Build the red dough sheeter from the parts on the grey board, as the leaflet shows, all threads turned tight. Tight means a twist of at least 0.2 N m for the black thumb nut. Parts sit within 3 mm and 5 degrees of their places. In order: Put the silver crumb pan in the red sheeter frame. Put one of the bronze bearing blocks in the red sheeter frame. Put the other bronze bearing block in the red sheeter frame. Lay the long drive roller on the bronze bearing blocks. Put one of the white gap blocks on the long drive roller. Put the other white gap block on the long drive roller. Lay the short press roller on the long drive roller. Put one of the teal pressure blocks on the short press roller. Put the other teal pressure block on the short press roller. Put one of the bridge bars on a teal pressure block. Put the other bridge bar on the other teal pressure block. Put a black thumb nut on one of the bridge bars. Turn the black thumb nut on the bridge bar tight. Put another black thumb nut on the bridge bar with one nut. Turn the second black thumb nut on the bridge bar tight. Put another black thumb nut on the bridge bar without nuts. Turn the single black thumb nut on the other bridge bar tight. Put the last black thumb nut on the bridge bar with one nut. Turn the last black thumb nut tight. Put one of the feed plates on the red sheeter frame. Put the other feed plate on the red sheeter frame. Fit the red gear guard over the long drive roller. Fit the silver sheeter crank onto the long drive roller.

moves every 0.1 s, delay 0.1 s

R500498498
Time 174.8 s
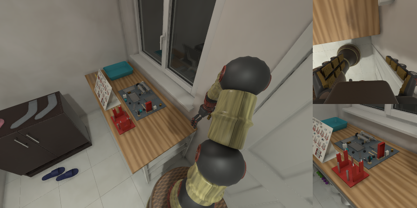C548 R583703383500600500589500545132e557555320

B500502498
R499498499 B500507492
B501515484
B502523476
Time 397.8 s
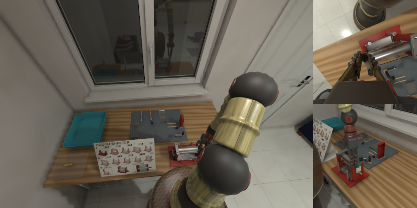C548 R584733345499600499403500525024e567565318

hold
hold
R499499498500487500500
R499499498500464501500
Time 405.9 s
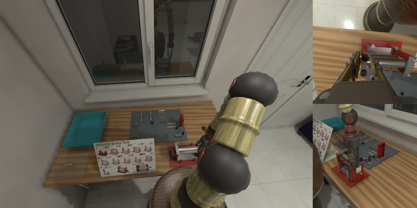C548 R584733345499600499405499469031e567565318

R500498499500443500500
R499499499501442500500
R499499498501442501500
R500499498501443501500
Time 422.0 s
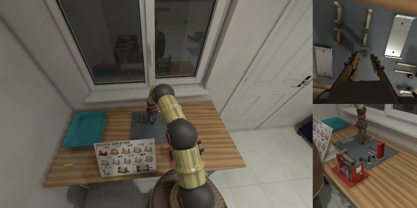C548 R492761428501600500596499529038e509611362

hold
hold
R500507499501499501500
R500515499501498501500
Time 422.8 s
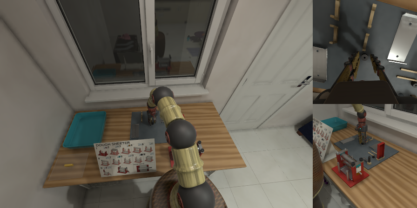C548 R492769428500600500594500533038e509617364

hold
R500499499
hold
hold
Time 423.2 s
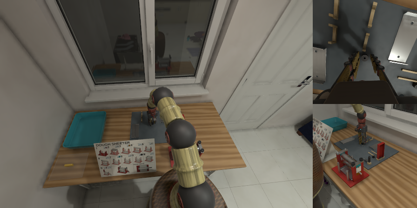C548 R492770428500600500594500533038e509618364

hold
R501498499500499500462
hold
hold
hold
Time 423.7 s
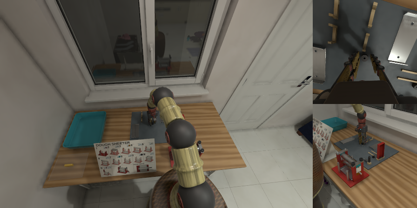C548 R492770428500600500594500534037e509618364

hold
hold
hold
hold
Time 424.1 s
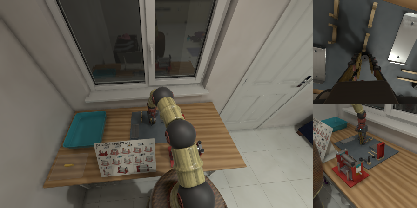C548 R492770428500600500594500534023e509618364

hold
hold
R500492498
R501479497500499500500
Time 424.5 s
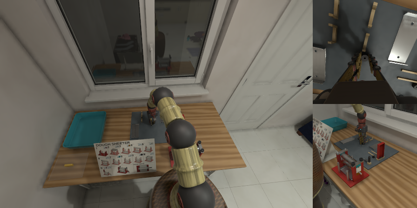C548 R492769428500600500594500534023e509617364

R505470492500494500500
R511469484500486500500
R517473474500477500500
R523475466500469500500
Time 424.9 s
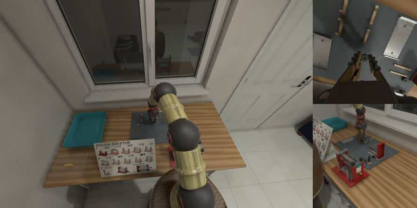C548 R495758423499600501588500547023e511608361

R526477461499464499500
R527477459499462499500
R528477459499462499500
R528477460499462499500
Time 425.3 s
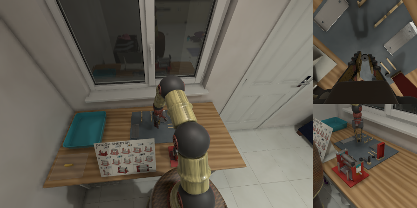C548 R506749407499600501552499585023e517592353

R528477459499461499500
R527476459499461499500
R527476459499462499500
R527477459499462499500
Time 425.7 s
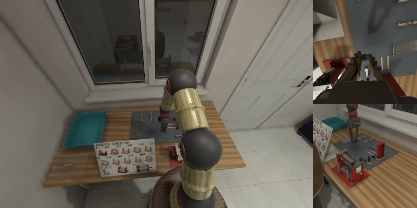C548 R517739390499600501497499600023e524579343

R528477459500462499500
R528476459499462499500
R528476459499462499500
R527477460499462499500
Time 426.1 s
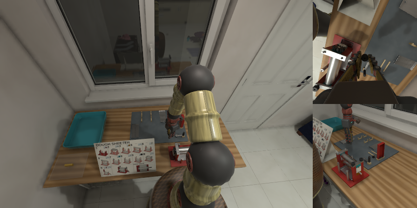C548 R529729373499600501444499583023e531567330

R524481463499465499500
R520486470499472499500
R514496480499481499500
R508509490499489499500
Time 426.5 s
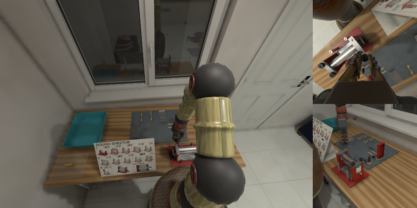C548 R538723359500600501413499548022e536558319

R503515496
R501512499500499500500
R500505499
hold
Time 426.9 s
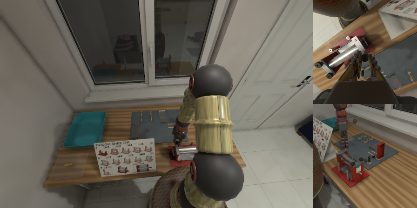C548 R540728357500600499409500542022e538561321

hold
hold
hold
hold
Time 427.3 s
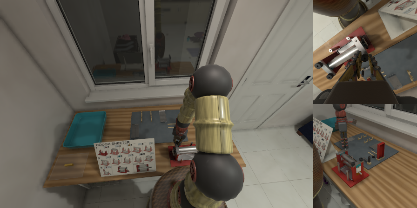C548 R539728357500600500410500543022e538561322

hold
hold
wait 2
R499499499
hold
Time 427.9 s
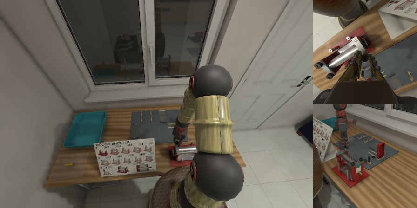C548 R539728357500600500410500543022e538561322

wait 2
R500499499
R499501499
R498503499
R499504499
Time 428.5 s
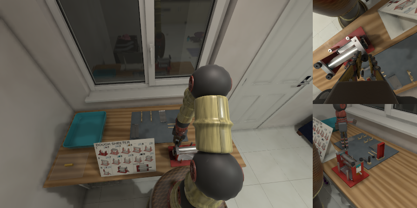C548 R539729357500600500410500543022e538562322

R500504499500500500500
R500504499
R500505499
R500505499
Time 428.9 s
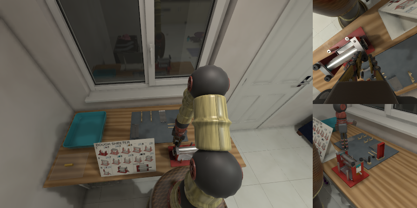C548 R539731357500600499409500543022e537563324

R499502500
R500498499
hold
hold
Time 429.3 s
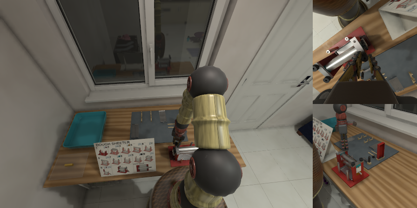C548 R539732357500600499409500542022e537564325

hold
hold
hold
R499499500500524500500
R499499500500548500500
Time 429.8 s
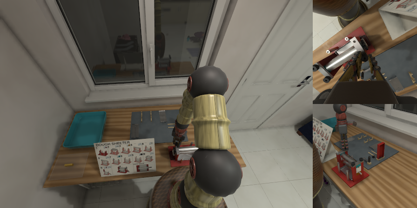C548 R539732357500600499409500543022e538564325

R499499499500557500500
R500499499500557500500
R500499499500557500500
R500499499500557500500
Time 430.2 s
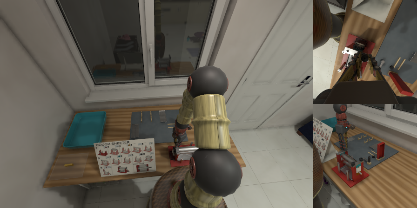C548 R539732357500600499464501593022e537564325

R500499498500557500500
R499499498500557500500
R499499498499557500500
R499499498499557500500
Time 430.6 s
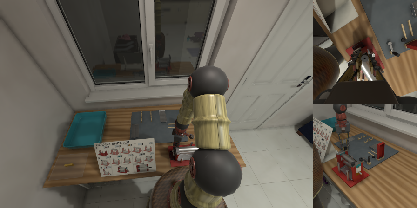C548 R539732357500600500547500588022e538564325

R499499498500558500500
R499499498500558500500
R498499498499557500500
R498499498499557500500
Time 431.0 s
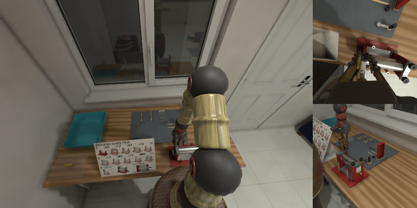C548 R539732357500600500597500523022e537564325

R498499498500557500500
R498499498500557500500
R498499498500557500500
R498499498500557500500
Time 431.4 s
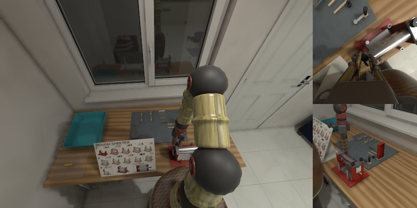C548 R539732357500600499581500442022e537564325

R498499499500557500500
R497499499499557500500
R497499499499557500500
R498499499500558500500
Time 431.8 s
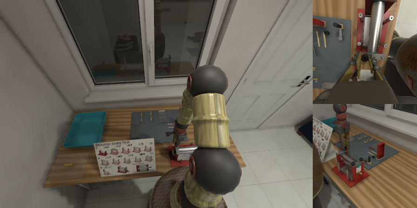C548 R538732357500600499510500401022e537564326

R498499499500558500500
R498499500500557500500
R498499500500557500500
R498499500500553500500
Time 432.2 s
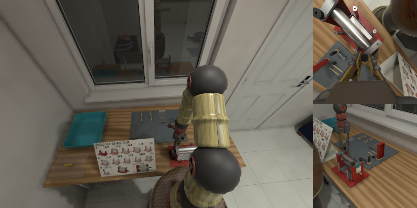C548 R538732357500600499432500427022e537564326

R498499500500534500500
hold
hold
hold
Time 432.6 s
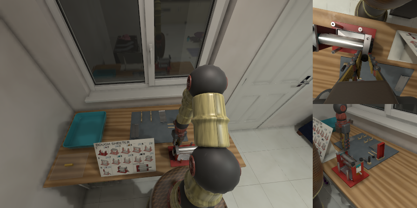C548 R538732357500600499405500470022e537564326

R500498499500500500500
hold
hold
hold
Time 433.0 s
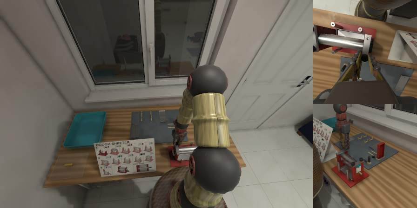C548 R539732357500600499404500471022e538564326

R500498498
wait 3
R500498498500500500510
R500498498500500500509
hold
hold
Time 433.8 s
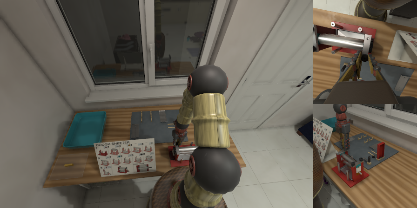C548 R539732357500600499404500470023e538564325

hold
R500499500
R500499500500495500500
R499499499500478500500
